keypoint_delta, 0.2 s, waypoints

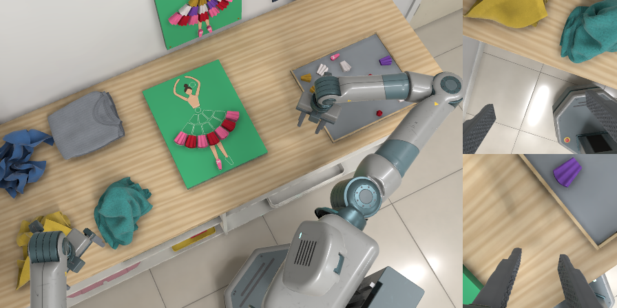R 243 1595 674, -8 100 -1, 92 7 -39, 52. L -412 1375 186, 0 100 0, 59 0 81, 128. Base. Camera 2479, -1 94 34, 100 1 0

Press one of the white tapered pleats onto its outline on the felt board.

R576501528505499520492501496 L500500500499501500499500500 B500500500
